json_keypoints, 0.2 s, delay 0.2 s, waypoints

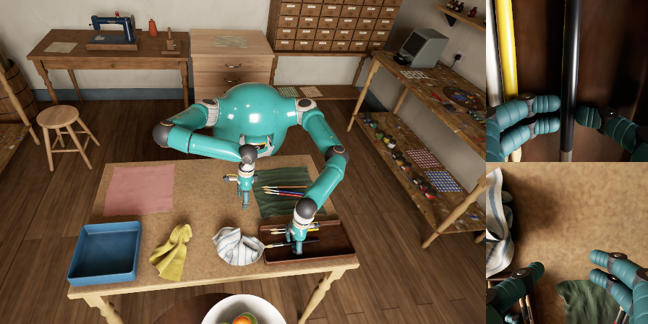R 477 -105 98, 6 0 -100, -100 1 -6, 49, tips 0 -34 145, 12 33 147, -12 32 147. L 639 74 5, -1 -2 -100, 100 3 -1, 13, tips 0 16 129, 12 -14 130, -12 -14 131. Base. Camera 1189 -264 1000, -71 14 -69, 13 99 7
{"right": {"points": [469.6, -104.9, 218.1, 511.3, -105.2, 100.4, 442.4, -104.4, 96.2], "thumb": [0.0, -33.6, 145.2], "index": [11.5, 32.5, 146.6], "middle": [-11.5, 32.5, 146.5]}, "left": {"points": [640.0, 75.5, 125.4, 655.7, 74.0, 5.3, 622.6, 73.1, 5.5], "thumb": [0.0, 16.0, 129.1], "index": [11.5, -14.5, 130.1], "middle": [-11.5, -14.0, 130.6]}, "base": [0.0, 0.0, 0.000]}

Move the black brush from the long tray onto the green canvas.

{"right": {"points": [469.7, -104.9, 218.1, 511.5, -105.3, 100.4, 442.3, -104.5, 96.2], "thumb": [0.0, -33.4, 145.2], "index": [11.5, 32.3, 146.6], "middle": [-11.5, 32.0, 146.5]}, "left": {"points": [638.2, 77.8, 137.9, 647.3, 76.2, 17.8, 627.3, 75.6, 17.9], "thumb": [0.0, 13.9, 127.7], "index": [11.5, -13.7, 129.3], "middle": [-11.5, -12.0, 129.5]}, "base": [0.5, -0.3, 0.000]}
